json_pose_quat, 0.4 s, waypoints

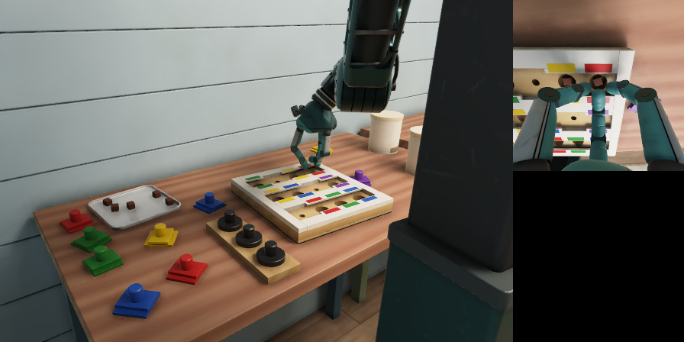R 477 -198 54, 1 0 -100, -45 -89 0, 19, tips 0 -21 152, 19 11 153, 9 -5 135. Base. Camera -286 366 411, 82 -43 -37, -46 -89 0
{"arm": {"position": [0.477, -0.198, 0.054], "rotation": [0.001, -0.973, 0.233, -0.003], "gripper": 0.019, "thumb": [0.000, -0.021, 0.152], "index": [0.019, 0.011, 0.153], "middle": [0.009, -0.005, 0.135]}, "base": [0.000, 0.000, 0.000]}

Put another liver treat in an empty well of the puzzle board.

{"arm": {"position": [0.479, -0.180, 0.065], "rotation": [0.000, -0.973, 0.233, -0.003], "thumb": [0.000, -0.022, 0.152], "index": [0.018, 0.011, 0.153]}}
